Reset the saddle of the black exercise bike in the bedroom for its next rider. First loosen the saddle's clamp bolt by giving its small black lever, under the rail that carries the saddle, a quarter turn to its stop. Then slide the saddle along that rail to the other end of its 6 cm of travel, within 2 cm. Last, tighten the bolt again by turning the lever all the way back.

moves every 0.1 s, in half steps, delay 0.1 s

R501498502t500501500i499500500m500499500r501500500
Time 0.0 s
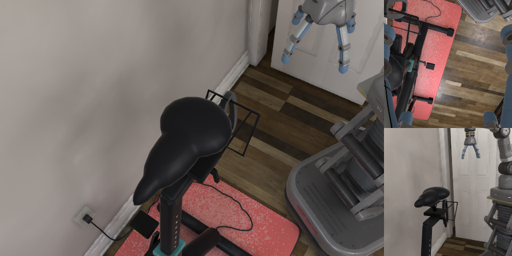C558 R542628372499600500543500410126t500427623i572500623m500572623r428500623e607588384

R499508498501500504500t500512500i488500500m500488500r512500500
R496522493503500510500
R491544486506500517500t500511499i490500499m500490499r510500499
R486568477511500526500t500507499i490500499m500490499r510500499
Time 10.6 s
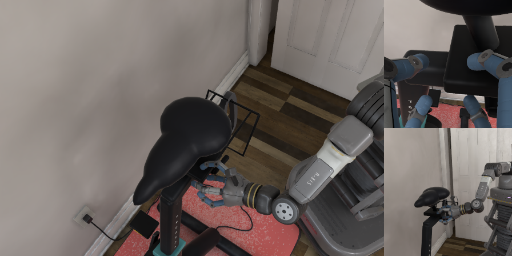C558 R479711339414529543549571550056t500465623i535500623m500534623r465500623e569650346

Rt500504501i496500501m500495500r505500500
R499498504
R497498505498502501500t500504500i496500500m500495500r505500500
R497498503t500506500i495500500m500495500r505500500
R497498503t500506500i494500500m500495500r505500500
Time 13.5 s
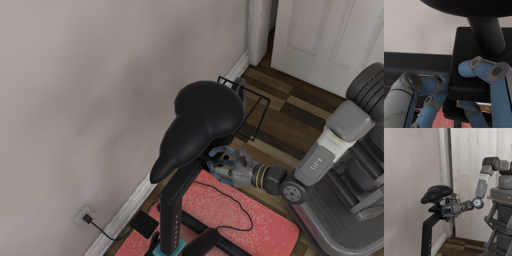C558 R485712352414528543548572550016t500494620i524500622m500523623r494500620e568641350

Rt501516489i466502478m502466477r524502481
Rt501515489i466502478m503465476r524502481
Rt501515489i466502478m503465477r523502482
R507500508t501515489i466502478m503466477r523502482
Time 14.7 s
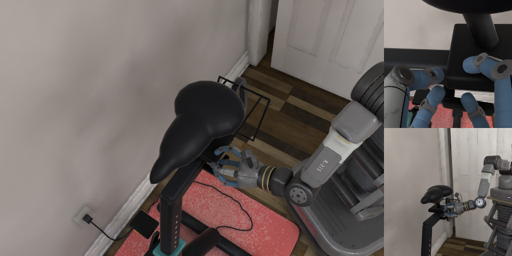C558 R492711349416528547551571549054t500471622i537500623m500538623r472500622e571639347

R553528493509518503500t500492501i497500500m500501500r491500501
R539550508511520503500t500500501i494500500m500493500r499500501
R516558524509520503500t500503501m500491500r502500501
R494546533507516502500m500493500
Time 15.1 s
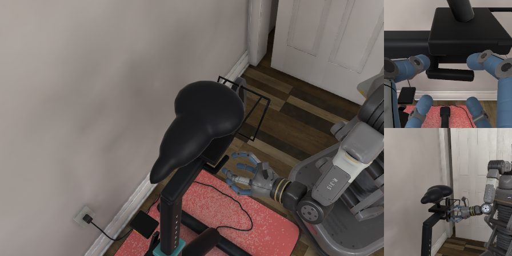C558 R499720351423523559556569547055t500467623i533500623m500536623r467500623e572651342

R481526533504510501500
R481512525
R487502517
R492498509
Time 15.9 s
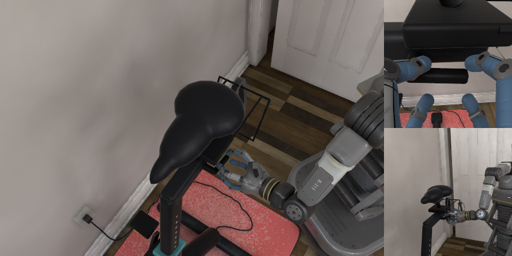C558 R495724356425521563557568545050t500468623i532500623m500532623r468500623e570657345

R499496504t500504500i495500500m500496500r505500500
hold
R497496505t500504500i495500500m500495500
R497496505t500504500i495500500m500496500r505500500
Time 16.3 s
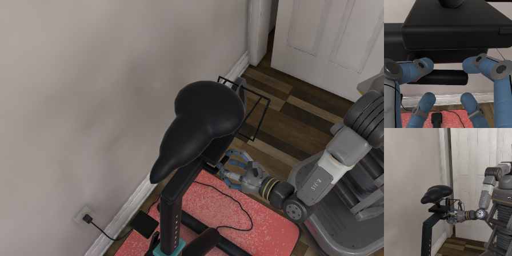C558 R494724357425521563557568546043t500472623i528500623m500528623r472500623e570657345

R497496505t500504500i495500500m500496500r505500500
Rt500504500i495500500m500496500
R499496504t500504500i495500500m500496500r505500500
R499496504t500504500i495500500m500496500r505500500
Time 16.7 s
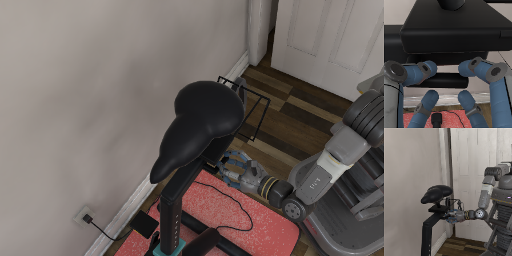C558 R494724357425521563557568546034t500477623i522500623m500524623r477500623e569657346

R499498504t500504500i495500500m500495500r505500500
Rt500504500i495500500m500495500r505500500
R501500502495500504500t500501500i499500500m500495500r505500500
R501504502488500508500t500499500m500495500r505500500
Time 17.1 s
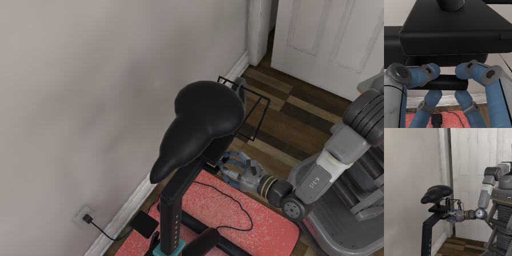C558 R494723357425521563557569545025t500480623i519500624m500519623r482500623e569657346

R501508502480500515500i500500499m500495500r505500500
R501512502473500519500m500495500r503500500
R499514504469500521500m500495500r500500499
R499514503467500521500i498500499m500495500r499500499
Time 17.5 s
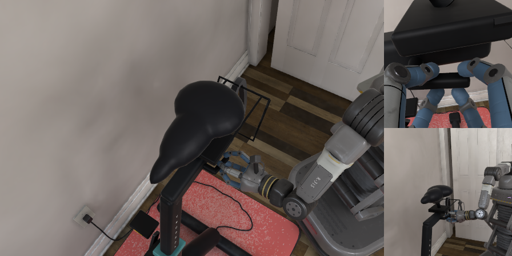C558 R493725357422522559546583531022t500478623i523500624m500514623r485500624e569656346

R501516502467500521500m500495500
R498516501468500523500t500509496i485500494m500487493r515500493
R497516499468500523500t500519491i471500485m500476483r527500484
R497514499465500522500t500525485i462500474m500468472r534500475
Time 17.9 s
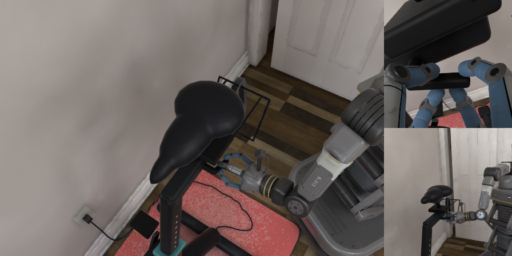C558 R493728356418521554531594510016t500481622i523500623m500510623r488500622e569658347

R497514497465500522500i463500475m500470474
R498512494466500524500i465500476r530500476
R498512494466500524500i465500477r530500477
R496512493465498522500t500522487
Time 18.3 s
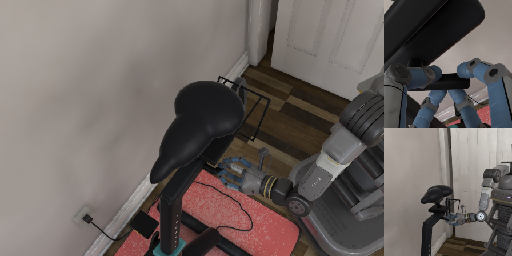C558 R492730355415519549515598487014t500482622i521500623m500510622r489500622e568660347

R496510493467498521500
R496510493467498521500
R495508491466500524500
R494508489466500524500
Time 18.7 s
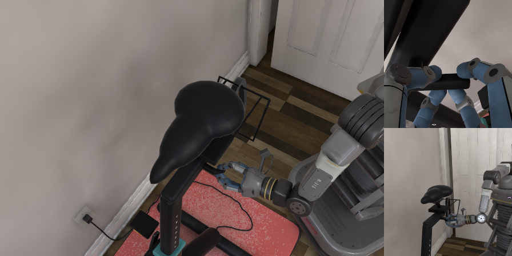C558 R490732353412516544499593464014t500482622i521500623m500510622r489500622e569664347

R494506489465498522500
R494506489465498522500
R494504489466498524500
R494504489468498523500
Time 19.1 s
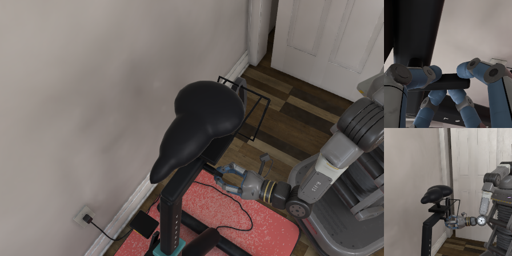C558 R489732351409511541484581443014t500482622i521500623m500510622r489500622e569668348

R494502489469498521500m501470475
R494502489472498518500m501470475r530500476
R495500491478498516500m502470475
R498500492485498511500m502470475
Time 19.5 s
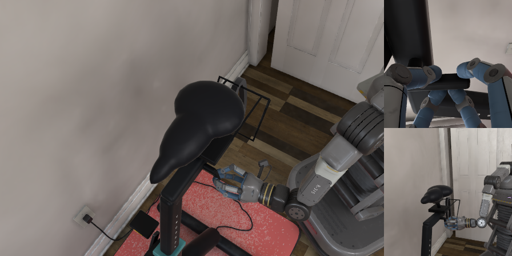C558 R488733349408506539474565429014t500482622i521500623m500510622r489500622e570672348

Rm502470475
Rm502470475
Rm502470475
Rm502470475
Rt500517491i472500485m502476483r524500484
R502500499501498497500t500506497i490500496m501491495r509500495
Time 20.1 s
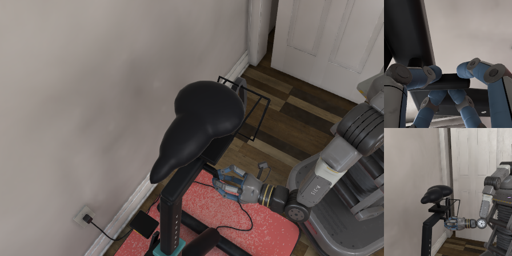C558 R487733349408506539473563428015t500482622i521500623m500510622r489500622e570672348

R504500499504498494500t500499500i501500500m500501500r499500500
R508500498505498496500t500497500i503500500m500503500r497500500
R513500496t500496500i504500500m500504500r496500500
R527496491t500483500i517500500m500525499r478500500
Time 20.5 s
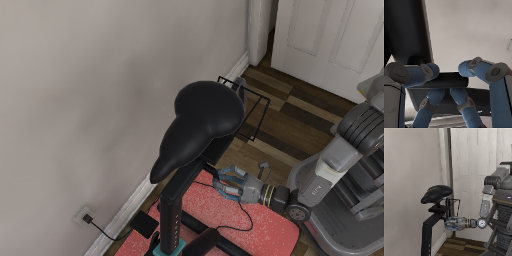C558 R489733348408507538476566429023t500478622i525500623m500514623r485500622e570671347

R538492488t500468499i529500499m500541496r461500498
R548488484t500463500i536500500m500546498r458500500
R558484483t500463500i536500500m500542499r459500500
R571478485t500477500m500524501r476500501
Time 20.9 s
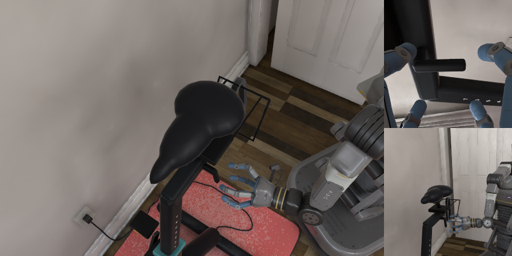C558 R499731345408507538476566429106t500439623i560500624m500558623r443500624e573665342

R577470485m500514500r484500499
R574468488i504500499m500505500
R563470492
R545476496
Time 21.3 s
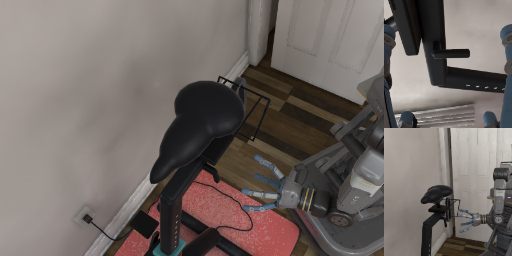C558 R514725342408507538476566429126t500427623i573500623m500572623r428500623e580656335

R529484499
R513492502
hold
hold
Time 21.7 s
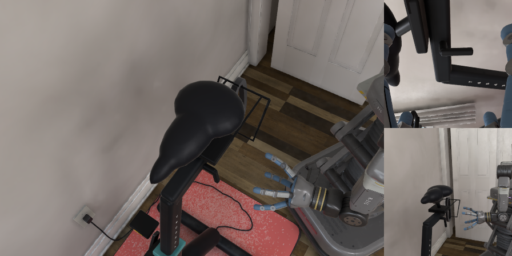C558 R518724341408507538476566429126t500427623i573500623m500573623r428500623e582653333

R501498502
hold
hold
hold
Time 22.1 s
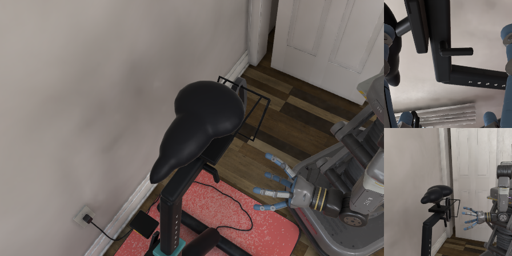C558 R518724341408507538476566429126t500427623i573500623m500573623r428500623e582654333

hold
hold
hold
hold
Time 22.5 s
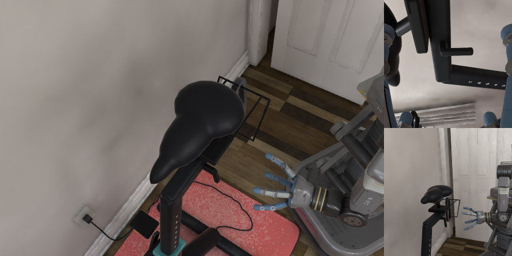C558 R518724341408507538476566429126t500427623i573500623m500573623r428500623e582654333

done
